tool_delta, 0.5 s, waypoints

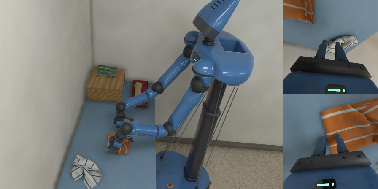R -51 1380 1389, 0 99 -12, -3 -12 -99, 36. L -95 1270 1110, -42 91 1, 5 3 -100, 30. Base. Camera 2245, 5 59 81, 100 -9 0

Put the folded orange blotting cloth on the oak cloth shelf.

R500498511500500500500 L500500500500500500500 B500500500
